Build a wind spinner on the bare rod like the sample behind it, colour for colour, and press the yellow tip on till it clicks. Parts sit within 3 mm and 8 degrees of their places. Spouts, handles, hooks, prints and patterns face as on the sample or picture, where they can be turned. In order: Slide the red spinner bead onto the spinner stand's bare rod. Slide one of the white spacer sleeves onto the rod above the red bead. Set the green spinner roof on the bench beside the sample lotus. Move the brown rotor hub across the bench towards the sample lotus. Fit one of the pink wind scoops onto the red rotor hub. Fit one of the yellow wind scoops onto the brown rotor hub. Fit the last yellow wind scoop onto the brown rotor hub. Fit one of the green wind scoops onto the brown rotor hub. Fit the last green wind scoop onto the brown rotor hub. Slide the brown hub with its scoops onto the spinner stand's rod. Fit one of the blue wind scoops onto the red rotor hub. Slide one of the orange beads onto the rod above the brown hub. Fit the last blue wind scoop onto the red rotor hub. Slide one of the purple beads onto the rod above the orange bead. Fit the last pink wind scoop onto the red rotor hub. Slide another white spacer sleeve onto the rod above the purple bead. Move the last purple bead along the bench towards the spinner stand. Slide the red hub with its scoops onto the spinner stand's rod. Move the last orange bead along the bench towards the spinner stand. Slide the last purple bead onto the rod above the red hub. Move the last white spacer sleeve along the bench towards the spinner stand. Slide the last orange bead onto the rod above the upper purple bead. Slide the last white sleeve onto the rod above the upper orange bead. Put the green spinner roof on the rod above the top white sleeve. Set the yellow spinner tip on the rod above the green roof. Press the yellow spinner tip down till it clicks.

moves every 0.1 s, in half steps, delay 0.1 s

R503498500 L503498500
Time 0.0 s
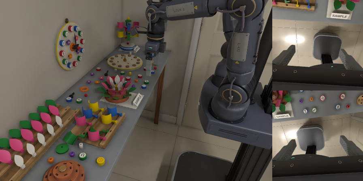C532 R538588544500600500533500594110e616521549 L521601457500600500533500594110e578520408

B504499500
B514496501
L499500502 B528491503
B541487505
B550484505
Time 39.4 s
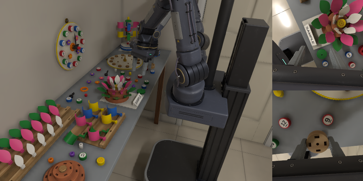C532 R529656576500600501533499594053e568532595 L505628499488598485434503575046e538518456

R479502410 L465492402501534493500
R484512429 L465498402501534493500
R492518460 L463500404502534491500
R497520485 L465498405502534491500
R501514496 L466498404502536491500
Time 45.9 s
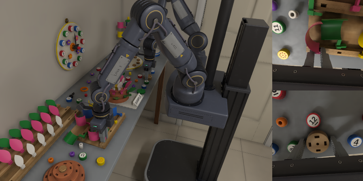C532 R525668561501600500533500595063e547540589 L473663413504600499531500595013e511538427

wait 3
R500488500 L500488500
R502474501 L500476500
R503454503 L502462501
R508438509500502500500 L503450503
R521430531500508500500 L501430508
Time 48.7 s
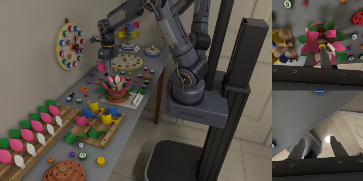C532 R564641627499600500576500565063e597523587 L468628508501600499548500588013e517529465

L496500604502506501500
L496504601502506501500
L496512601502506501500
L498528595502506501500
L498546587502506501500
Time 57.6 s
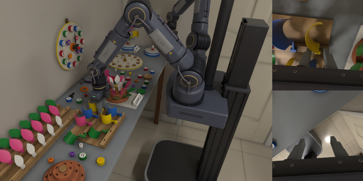C532 R564641627499600500576500565063e597523587 L464663462506600499533499595020e503540450

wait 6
L501500498
hold
hold
L500490500
L500476500
L500460500
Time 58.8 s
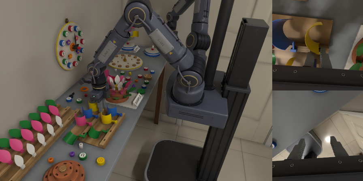C532 R564641627500600500576500565063e597523587 L463661462506600499533499594013e504538449

L502448501
L505430504500498500500
L509410511500494500500
L518406525499488502500
L526410540499480502500
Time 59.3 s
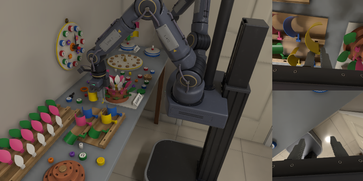C532 R564641627500600500576500565063e597523587 L465642465505600499529499596013e517528447

L539428556500474500500
L547448568500468500500
L547474571500464500500
L549488572500464500500
L550498574500464500500
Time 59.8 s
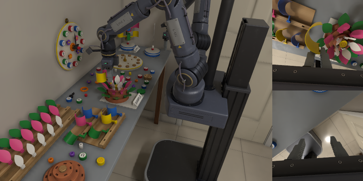C532 R564641627500600500576500565063e597524587 L476628482504600499501501600013e528522451

L549500575500464500500
L549500575500464500500
L549498572500464503500
L550498571500464503500
L549500572500462500500
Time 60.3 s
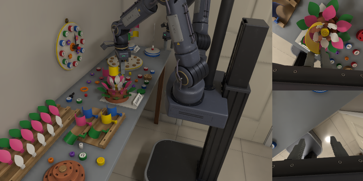C532 R564641627500600500576500565063e597523587 L489628503503600500468501595013e532521461

L546500573500464500500
L548498574502464501500
L550498571500464503500
L550498571499464502500
L549498572500464500500
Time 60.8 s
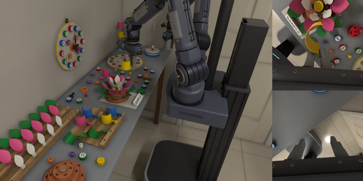C532 R564641627499600500576500565063e597523587 L502628523502600500438501578013e538521474

L548500574502462501500
L547502571502464501500
L549506570502466501500
L549522570500464500500
L546542567499466502500
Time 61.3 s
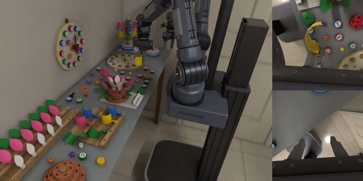C532 R564641627499600500576500565063e597523587 L515629544501600500415501552013e546525490

L538568558500472503500
L528586542502478501500
L516586521501488498500
L509578508501494498500
L504554501
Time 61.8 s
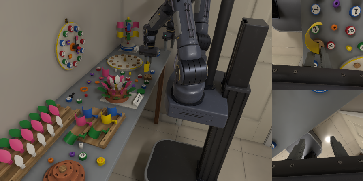C532 R564641627499600500576500565063e597523587 L523650556501600499406501534013e548536508

L501534498502500501500
L501514498
hold
hold
hold
hold
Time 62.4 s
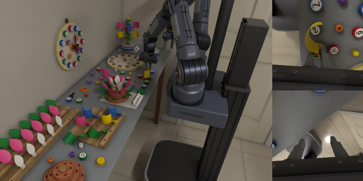C532 R564641627499600500576500565063e597523587 L523656556500600500406500533013e547539511

L501498496
hold
L500498497
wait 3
L501506498
L501514498
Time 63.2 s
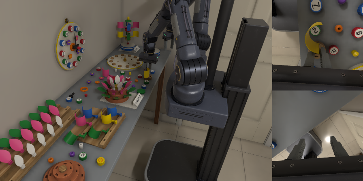C532 R564641627499600500576500565063e597523587 L523656556500600500406500533013e547539511

L500514497502498501500
L500512497
L501512498
L501514498
L501516498
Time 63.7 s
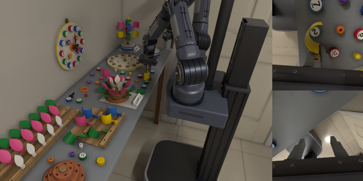C532 R564641627499600500576500565063e597523587 L523660556500600500405500532013e547541513

L500522497
L500524497
L500522497
L500518497
hold
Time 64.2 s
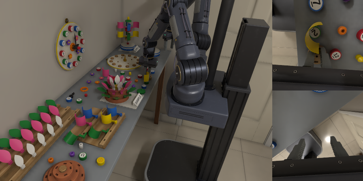C532 R564641627499600500576500565063e597523587 L523663556500600500405500532013e546542514

hold
L500508497
L500500497500500500510
L500498497500500500507
hold
hold
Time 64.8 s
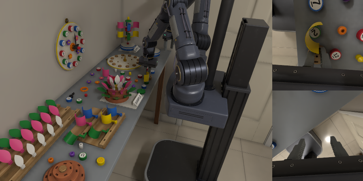C532 R564642627499600500576500565063e597524587 L523663556500600500405500532020e546542514

hold
hold
L501488498
L501472498
L503450497
L502430494500502500500
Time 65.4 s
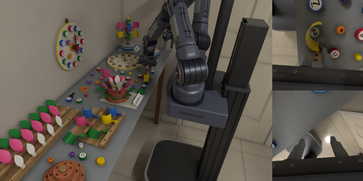C532 R564641627499600500576500565063e597523587 L523659556500600500405500532020e548539511

L496412486500506500500
L492400475500510500509
L485406456501516498500
L479422438501522498500
L475444421498530499500
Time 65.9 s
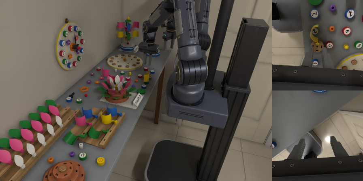C532 R564641627499600500576500565063e597523587 L520635549500600501409500542020e548525492

L473462412498534499500
L469482409501534498500
L468494408501536498500
L469498406498536499500
L471498407498536499500
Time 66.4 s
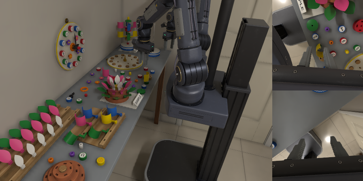C532 R564641627499600500576500565063e597523587 L512628525502600502427501569029e542519471

L469500409500536500500
L469500409500536500500
L469498406498536499500
L469498406500534497500
L469500406501534498500
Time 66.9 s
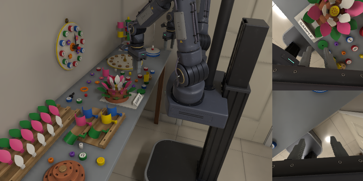C532 R564641627499600500576501565063e597524587 L503628500504600501455501589029e539518453

L471500410500536500500
L469498409500538500500
L469500409498536499500
L469500406498536499500
L469500409500536500500
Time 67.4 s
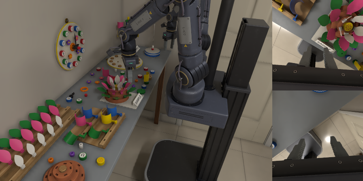C532 R564641627499600500576500565063e597524587 L494628475505600500487501599029e540519440

L469502406500536500500
L468506408500536500500
L469522409500536500500
L473542417498534499500
L477564431498526499500
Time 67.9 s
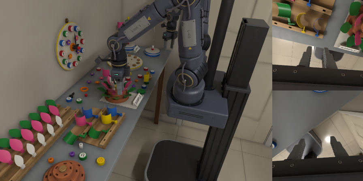C532 R564641627499600500576500565063e597524587 L485632450506600499521500598029e536521437

L483582449500520500500
L489584470500512500500
L497576485500506500500
L500552494
L501532498
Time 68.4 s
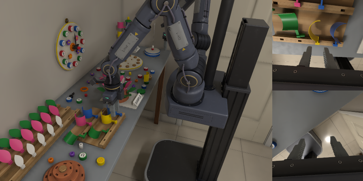C532 R564641627499600500576500565063e597523587 L482653440507600498534500594029e519528440

L503514500
hold
hold
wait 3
L500500500
hold
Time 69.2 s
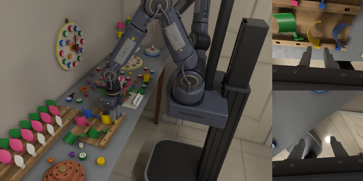C532 R564641627499600500576500565063e597523587 L482656440507600498534500594029e517529440

hold
hold
L503506500
L503516500502500501500
L503522500
L504524498
